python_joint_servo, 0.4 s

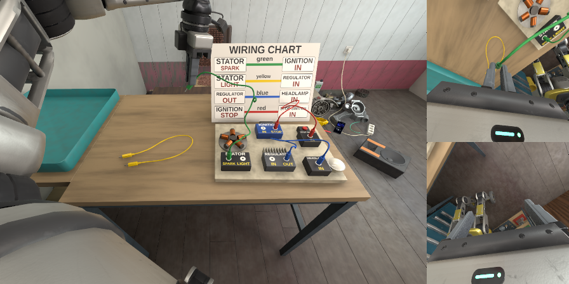R joints 157 82 -121 122 -63 115 -136, 280 -350 324, 0 0 -100, 0 -100 0, 110. L joints 115 44 -112 75 106 -102 -7, 491 320 247, -15 11 -98, -57 -82 -1, 12. Torso joints 398. Base. Head 29 46. Camera 110 39 473, 61 33 -72, 48 -88 0
right.servo_j([2.744, 1.432, -2.113, 2.129, -1.092, 2.010, -2.376])
right.gripper.move(0.110)
left.servo_j([2.007, 0.764, -1.952, 1.310, 1.859, -1.772, -0.127])
left.gripper.move(0.012)
torso.move(0.398)
base.move(0.000, 0.000, 0.000)
head.move(0.501, 0.799)

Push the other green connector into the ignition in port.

left.servo_j([1.979, 0.655, -1.896, 1.307, 1.859, -1.492, 0.323])
left.gripper.move(0.000)
